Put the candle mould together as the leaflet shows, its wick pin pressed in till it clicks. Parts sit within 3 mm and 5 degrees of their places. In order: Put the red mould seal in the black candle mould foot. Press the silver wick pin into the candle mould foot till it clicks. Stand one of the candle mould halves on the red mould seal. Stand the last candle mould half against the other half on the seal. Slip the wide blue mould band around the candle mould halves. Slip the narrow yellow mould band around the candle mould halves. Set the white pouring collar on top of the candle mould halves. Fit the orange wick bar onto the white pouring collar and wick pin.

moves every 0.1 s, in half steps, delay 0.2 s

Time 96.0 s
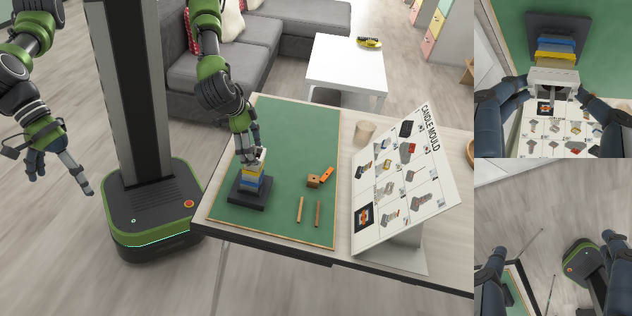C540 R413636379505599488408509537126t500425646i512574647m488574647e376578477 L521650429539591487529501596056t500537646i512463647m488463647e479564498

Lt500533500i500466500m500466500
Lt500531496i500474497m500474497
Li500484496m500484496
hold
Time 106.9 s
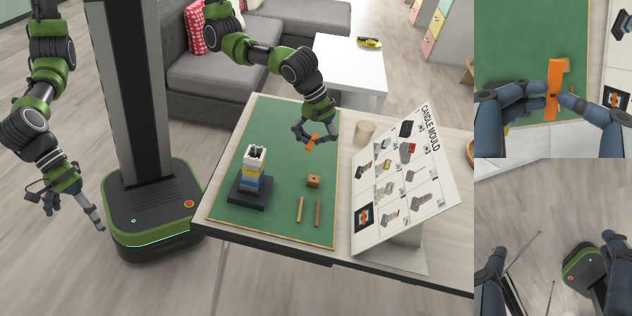C540 R413666379505599488408509537126t500425646i512574647m488574647e376608477 L556645441505600499591495459011t500514628i512486630m488485630e491604521

L373470457499484498500
L370484455499484498500
L372494455499484498500t500498500i500503500m500503500
L380498459499484498500t500501504i500500503m500500503
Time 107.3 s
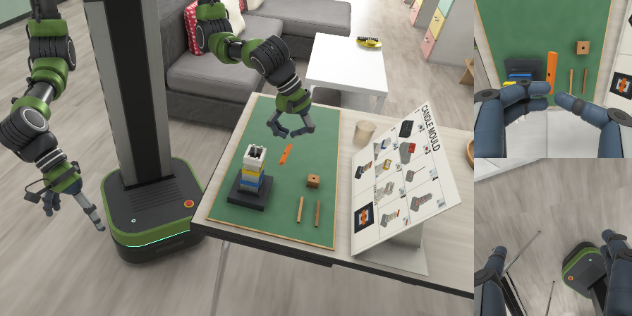C540 R413666379505599488408509537126t500425646i512574647m488574647e376608477 L539641435506600499594494466003t500510626i512490628m488488628e484605519

L407508468499488498500t500500504i500502503m500502503
L439516481499492498500t500499503i500503502m500503502
L471516491t500496501i500505500m500504500
Lt500496500i500505500m500505500
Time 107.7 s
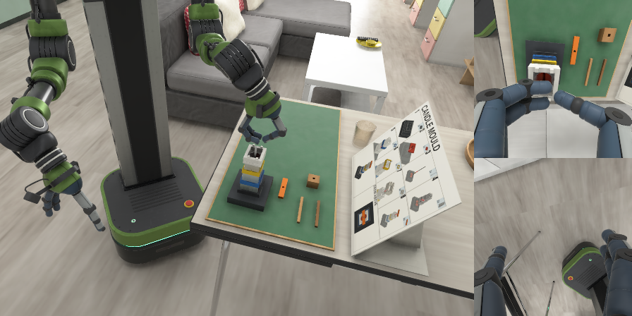C540 R413666379505599488408509537126t500425646i512574647m488574647e376608477 L522642429508600499596492473002t500509629i512491631m488490631e479604516

L496504501t500499500i500501500m500501500
Lt500497498i500503499m500503499
Lt500494496i500505497m500504497
Lt500493496m500505497
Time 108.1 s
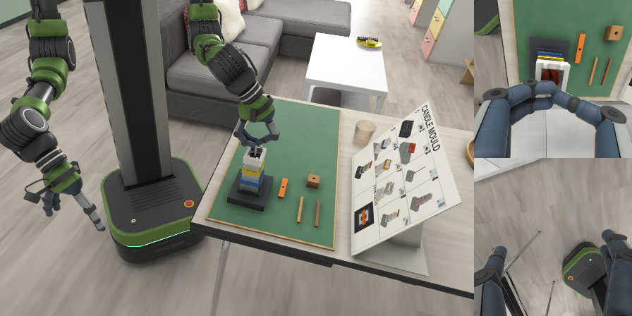C540 R413666379505599488408509537126t500425646i512574647m488574647e376608477 L521643428508600499596492474000t500506629i512495631m488493630e478604516

hold
Li500504498
Lm500504499
hold
Lm500503499
Lt500497498
hold
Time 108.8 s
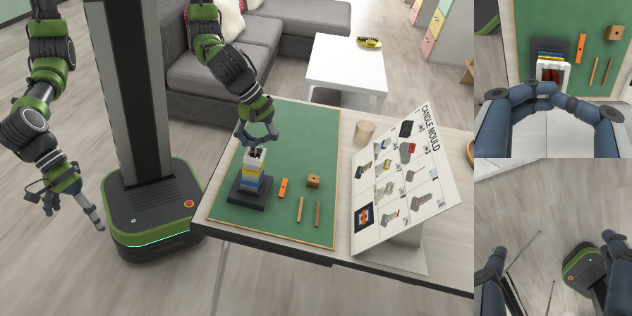C540 R413666379505599488408509537126t500425646i512574647m488574647e376608477 L521643428508600499596492474000t500504628i512497630m488496629e478604516

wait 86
L504496499493492504500
L507494496486486508500t500498499i500502499m500501499
L509492494480480509500t500500499i500500499m500499500
L508492492476478510500t500503501i500497500m500497500
L510490489472476513500t500508502i500493501m500494501
L511488487469472514500t500506502i500495501m500496501
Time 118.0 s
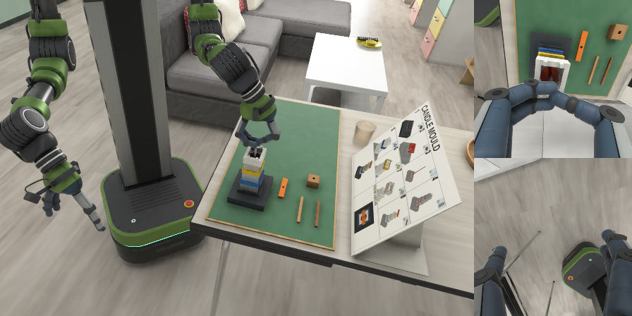C540 R413666379505599488408509537126t500425646i512574647m488574647e376608477 L522642427505600492598494482000t500504628i512496630m488495630e479605517

L511488485465470517500t500507501i500494501m500494501
L512486484465468517500i500496500
L510486483463466518500t500504500i500496500m500496500
L510486483463466518500t500503500i500496500m500496500
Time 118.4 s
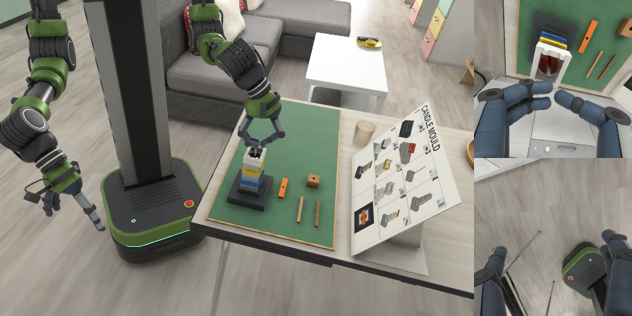C540 R413666379505599488408509537126t500425646i512574647m488574647e376608477 L523641424499597475600501498005t500512630i512490631m488490631e480605519

L512486482465466517500t500503500
L512488482466466519500t500504500i500496500m500496500
L512488482468466521500t500503500
L511486480468466521500t500503500i500496500m500497500
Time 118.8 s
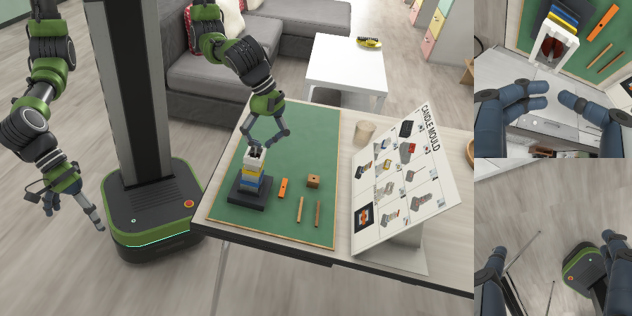C540 R413666379505599488408509537126t500425646i512574647m488574647e376608477 L525638420496589454597513518014t500516630i512485631m488485631e481606522

L513484480468466521500t500502500
L513484478469466523500t500503500i500497500m500497500
L513486480469466523500
L511486480469466523500t500504500i500497500m500496500
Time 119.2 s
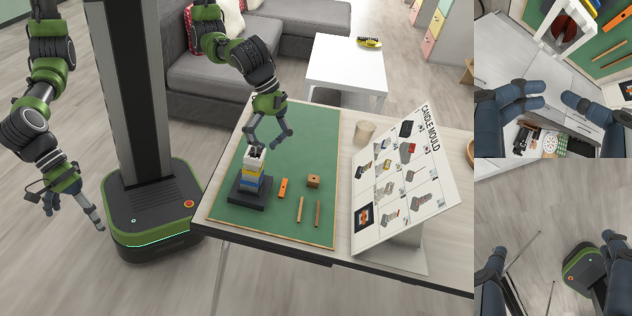C540 R413666379505599488408509537126t500425646i512574647m488574647e376608477 L527636416497579438590529532020t500519630i512482631m488482631e481607523

L511486480469466523500
L511484479469466525500t500503500i500496500m500496500
L513484478470466527500t500502500
L513484478472466526500t500503500i500496500m500496500
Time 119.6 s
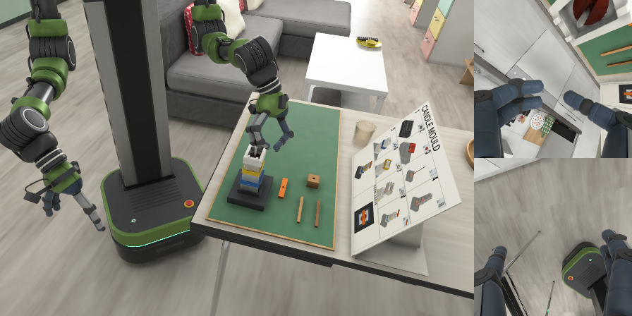C540 R413666379505599488408509537126t500425646i512574647m488574647e376608477 L529634413500568427580544541026t500523630i512479631m488479631e482607524

L512484476472466528500t500503500
L512484476474466527500t500504500i500497500m500497500
L514484476474466527500t500504500i500497500m500497500
L514482476472466528500i500496500m500497500
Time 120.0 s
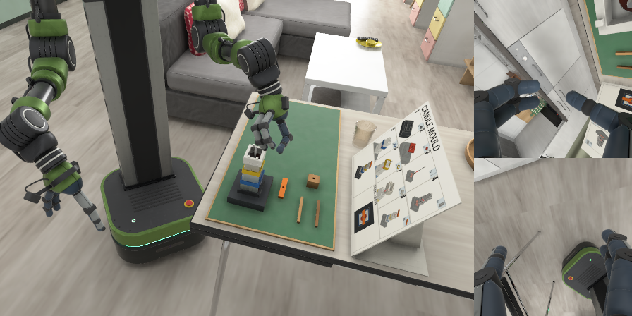C540 R413666379505599488408509537126t500425646i512574647m488574647e376608477 L531631408505556417563562546033t500526630i512475631m488475631e482607524

L514482476472466528500t500504500i500496500m500496500
L514482476474466527500i500496500m500496500
L512482476477466529500t500505501i500495501m500495501
L512480476477466531500t500503500i500497500
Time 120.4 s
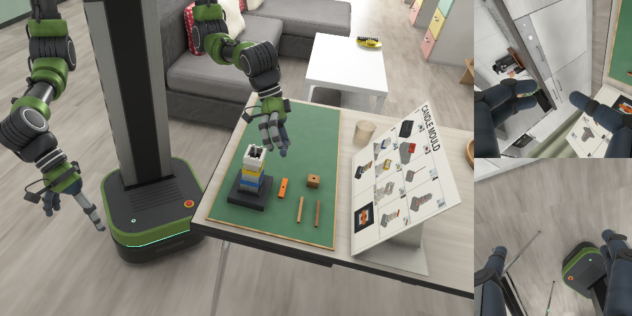C540 R413666379505599488408509537126t500425646i512574647m488574647e376608477 L534629404514544411543578546041t500530630i512471631m488472631e483606522

L514480476475466531500t500505504i500495504m500495504
L514478476475466531500t500505506i500495506m500495506
L516478475477466531500t500505508i500496507m500496507
L517476477477466531500t500504505i500496505m500497505
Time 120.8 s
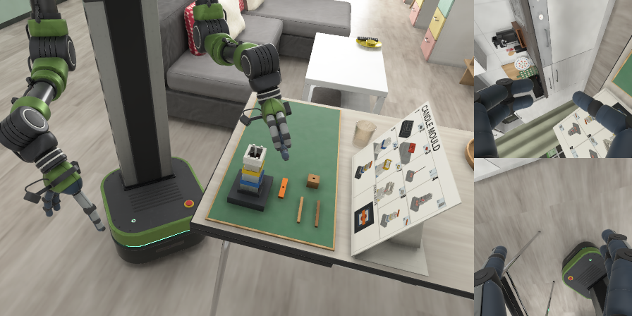C540 R413666379505599488408509537126t500425646i512574647m488574647e376608477 L537626399525535410520589541051t500535632i512466633m488466633e484605520

L518474481478466533500t500509510i500495509m500495509
L517474487479466532500t500504505i500495505m500495505
L517482502482466534500t500509506i500490506m500489506
L515494517484466533500t500502502i500496503m500496503
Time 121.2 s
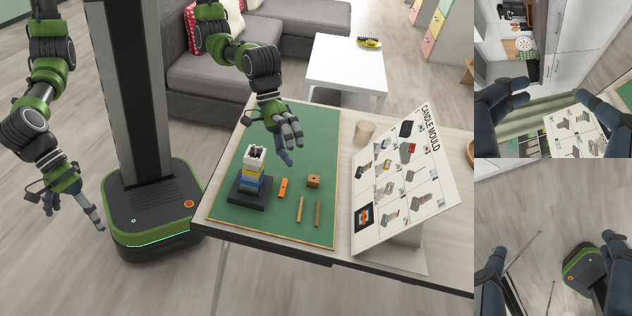C540 R413666379505599488408509537126t500425646i512574647m488574647e376608477 L540622395536529412497595530066t500543642i512460642m488460642e485604517

L511508526484466535500t500509502i500490502m500490502
L508520529484466535500t500501501i500499501m500499501
L504526530484466535500t500507500i500493500m500494500
L503528528484466535500t500503500i500497500m500497500
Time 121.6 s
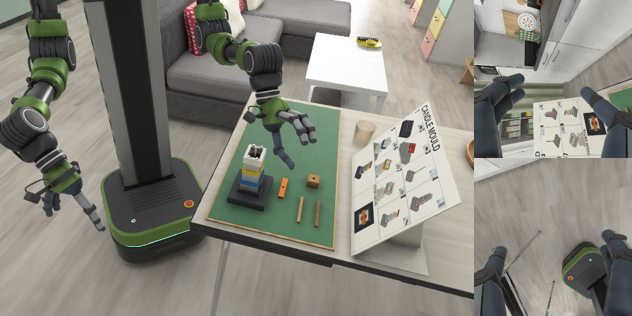C540 R413666379505599488408509537126t500425646i512574647m488574647e376608477 L542621397548530417474595519081t500549645i512451646m488451646e485604518

L503530526486466535500t500506500i500495500m500495500
L503532526487466537500t500503500
L501532527489466536500t500503500i500497500m500497500
L501530527491466537500t500502500i500497500m500497500
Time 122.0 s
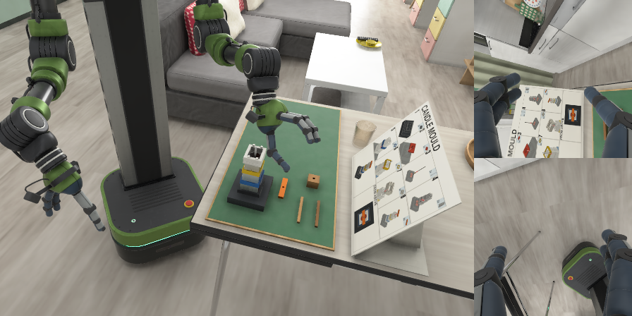C540 R413666379505599488408509537126t500425646i512574647m488574647e376608477 L543626402557533425453588504090t500554645i512447646m488447647e484606521

L501532527493466537500i500498500m500498500
L503532526493464537500t500502500i500498500m500498500
L503534526493464537500
L503534526493464537500
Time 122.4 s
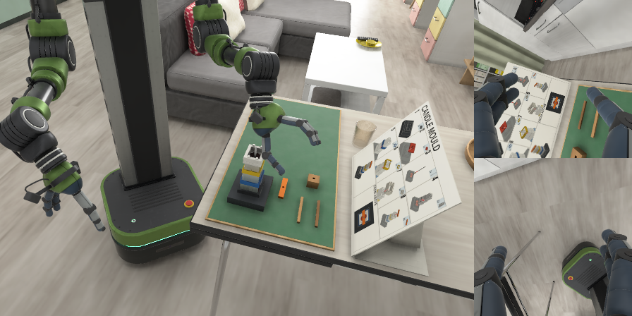C540 R413666379505599488408509537126t500425646i512574647m488574647e376608477 L544632406563543436435575487096t500557645i512444647m488444647e483606522

L503534526493466537500
L503534526493466537500t500501500i500499500m500499500
L503534526495466536500
L503534526497464536500
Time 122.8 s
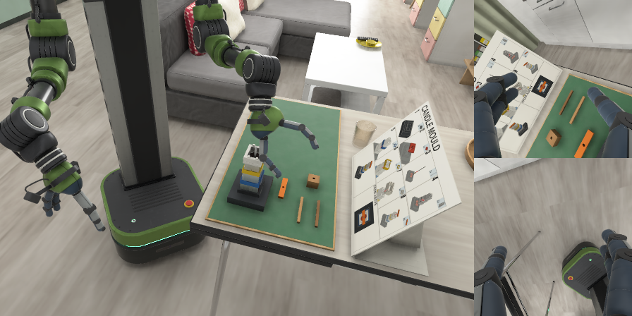C540 R413666379505599488408509537126t500425646i512574647m488574647e376608477 L544638410565553445426562472097t500558645i512444647m488444647e483606523

L503534526499464537500
L503534526499464537500t500501500i500499500m500499500
L503534526499464537500
L503534526499464537500
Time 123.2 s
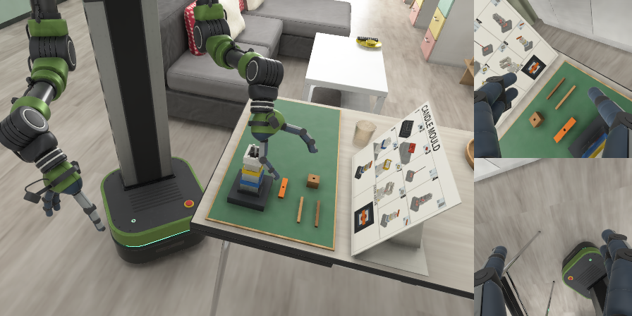C540 R413666379505599488408509537126t500425646i512574647m488574647e376608477 L545645415562567459422543454099t500558645i512443647m488443647e484606523

L503536526499464537500
L503536528499464535500
L503538528501464535500
L505538528503464536500
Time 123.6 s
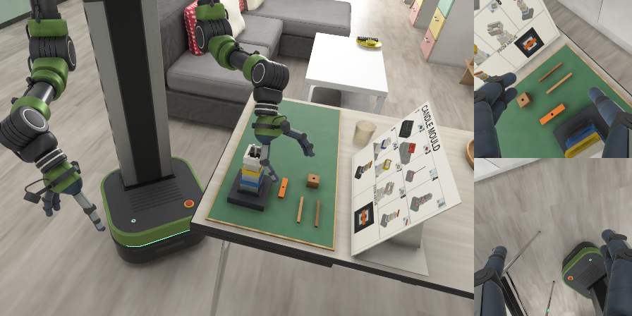C540 R413666379505599488408509537126t500425646i512574647m488574647e376608477 L545651419553579470426527438100t500559646i512442647m488442647e486606522

L505536526503464536500
L505536526505464536500
L503538526507464535500
L505538526507464535500
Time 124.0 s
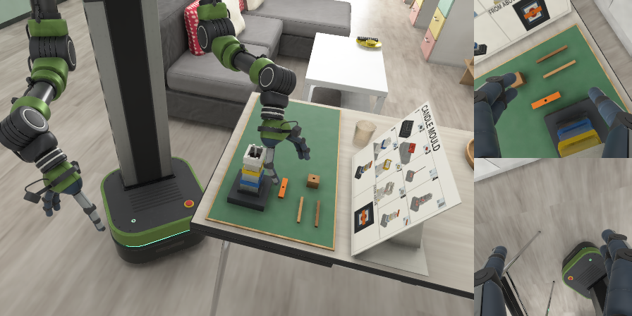C540 R413666379505599488408509537126t500425646i512574647m488574647e376608477 L545658423541589482436514425100t500559646i512442647m488442647e488605521

L505538528507464535500
L506540530507462535500
L506542530507462535500
L503544528507464535500
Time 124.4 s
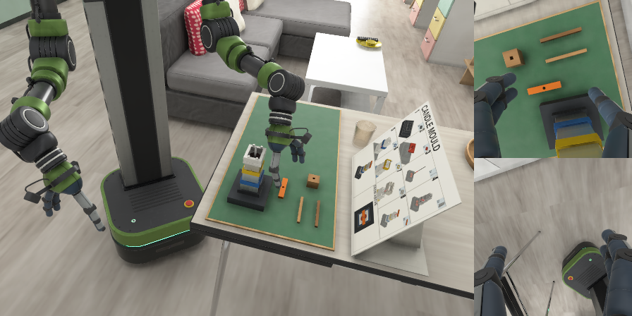C540 R413666379505599488408509537126t500425646i512574647m488574647e376608477 L546663427527596491448507415100t500559646i512442647m488442647e492603519

L503546528507464535500
L504546524507468533500
L503550520504476524500
L502550514504486514500
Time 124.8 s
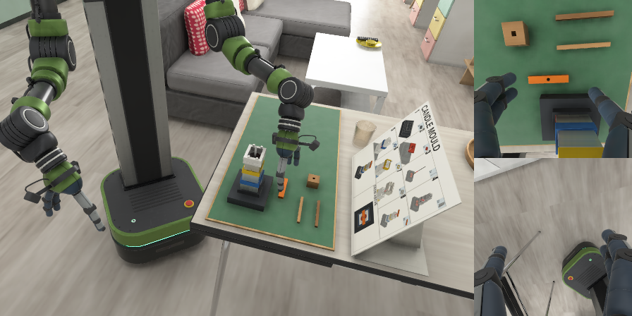C540 R413666379505599488408509537126t500425646i512574647m488574647e376608477 L546672432506600500468502405100t500559646i512442647m488442647e496601517

L500536508
L500520506
hold
hold
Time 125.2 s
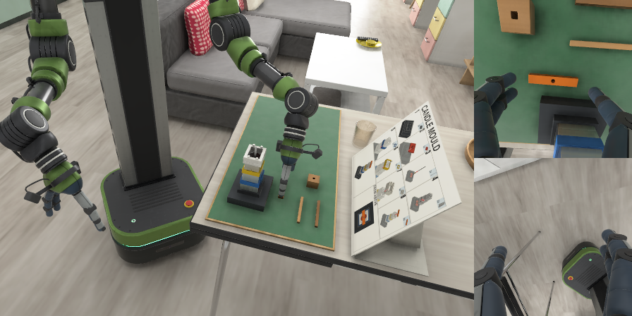C540 R413666379505599488408509537126t500425646i512574647m488574647e376608477 L547678434500600502474502403100t500559646i512442647m488442647e499599515

hold
hold
L498512501t500497500i500502500m500502500
L498524499498500501500t500494501i500505501m500504501
L498532499t500498500i500501500m500501500
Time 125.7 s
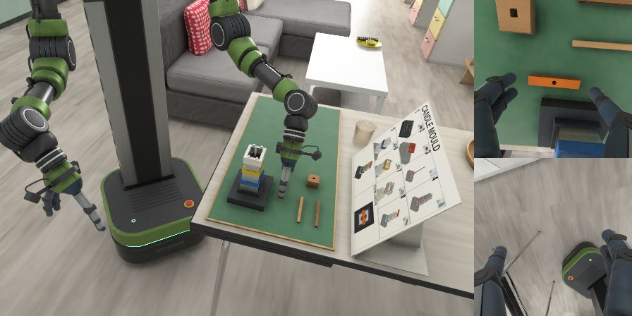C540 R413666379505599488408509537126t500425646i512574647m488574647e376608477 L547680434500600502474502403099t500559646i512443647m488443647e499599515

L498532501t500495500i500505500m500504500
L499522502t500499500i500500499m500500499
L497512503t500494500i500504500m500504500
Lt500502500i500499500m500499500
